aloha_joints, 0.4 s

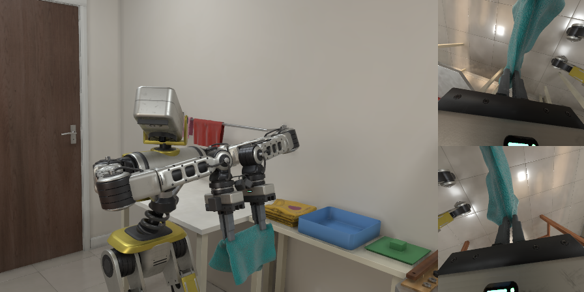R joints 96 28 -80 107 84 -98 -11, 438 -66 235, 25 0 -97, 97 0 25, 7. L joints 113 27 -99 107 95 -82 -11, 440 64 236, 25 -1 -97, -97 0 -25, 7. Torso joints 398. Base. Camera 1155 -795 649, -72 68 -16, 68 73 4
[1.967, 0.478, -1.734, 1.868, 1.660, -1.435, -0.200, 0.07, 1.673, 0.480, -1.400, 1.876, 1.468, -1.708, -0.191, 0.07, 0.398, 0.000, 0.000, 0.000]

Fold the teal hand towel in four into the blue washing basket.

[1.968, 0.480, -1.735, 1.873, 1.658, -1.437, -0.203, 0.04, 1.674, 0.479, -1.400, 1.878, 1.468, -1.712, -0.186, 0.04, 0.398, 0.025, 0.000, 0.003]
